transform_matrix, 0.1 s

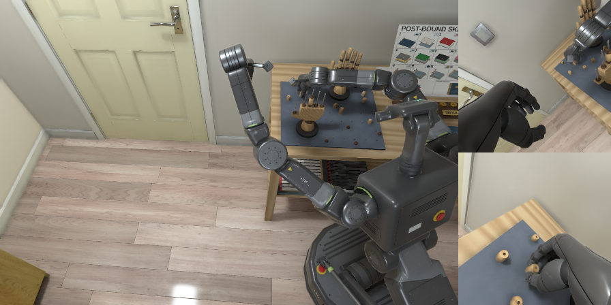R 717 7 819, 0 0 -100, 96 -30 0, 8, tips 15 36 125, 22 60 127, 4 59 127, -12 70 122, -28 71 109. L 623 342 1103, 0 0 -100, -77 64 0, 28, tips 15 -25 124, 21 -68 125, 4 -69 125, -12 -70 122, -28 -72 109. Base. Camera -137 720 1917, 53 -20 -83, -41 -91 -4
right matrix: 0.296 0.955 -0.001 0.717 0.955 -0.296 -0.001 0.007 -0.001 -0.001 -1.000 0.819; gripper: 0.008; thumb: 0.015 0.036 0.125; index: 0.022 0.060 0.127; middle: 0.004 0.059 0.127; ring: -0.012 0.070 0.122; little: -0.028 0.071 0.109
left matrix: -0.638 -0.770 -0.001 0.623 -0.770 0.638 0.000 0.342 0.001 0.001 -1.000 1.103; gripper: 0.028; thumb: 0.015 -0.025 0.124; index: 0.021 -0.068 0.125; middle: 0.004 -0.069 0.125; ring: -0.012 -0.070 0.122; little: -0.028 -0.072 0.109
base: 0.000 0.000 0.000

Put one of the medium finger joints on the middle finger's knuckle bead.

right matrix: 0.296 0.955 -0.001 0.713 0.955 -0.296 -0.001 0.009 -0.001 -0.001 -1.000 0.855; gripper: 0.000; thumb: 0.015 0.049 0.121; index: 0.021 0.054 0.125; middle: 0.004 0.053 0.125
left matrix: -0.638 -0.770 -0.001 0.623 -0.770 0.638 0.000 0.342 0.001 0.000 -1.000 1.104; gripper: 0.029; little: -0.027 -0.072 0.109
